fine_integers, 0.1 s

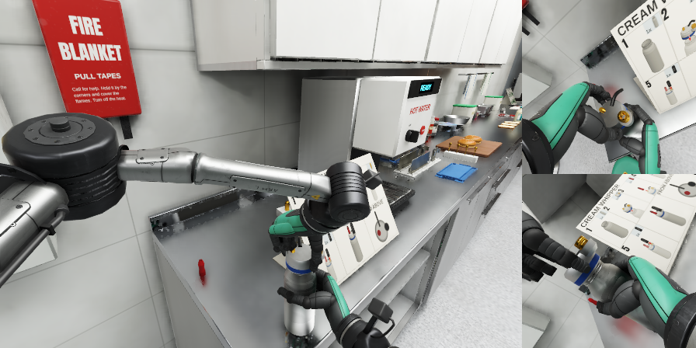R 511 92 116, 11 99 -3, 99 -11 1, 40, tips 16 13 124, 21 71 124, 3 67 125, -12 70 122, -28 83 109. L 504 74 193, 6 -5 -100, -56 -83 1, 52, tips 17 -11 124, 24 -79 125, 6 -78 125, -10 -43 56, -22 -42 51. Base. Camera 107 27 536, 88 28 -39, 29 -96 -1
51111,9249,11570,-13039,-11812,-12802,4027,1581,1337,12364,2084,7059,12425,350,6668,12521,-1249,7031,12150,-2755,8255,10936,50399,7356,19271,29708,-9092,1190,5236,1660,-1102,12447,2366,-7914,12549,611,-7763,12524,-1032,-4281,5590,-2179,-4150,5125,0,0,0

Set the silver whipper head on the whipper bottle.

51087,9328,11564,-13023,-11837,-12800,2556,1583,2952,12210,2069,5981,12219,383,6020,12282,-1235,6786,12104,-2756,8251,10935,50420,7453,19141,28191,-12754,1140,3757,1624,-3561,12044,2253,-6758,12333,613,-6545,12227,-1054,-4315,5564,-2109,-4063,5196,12,0,0
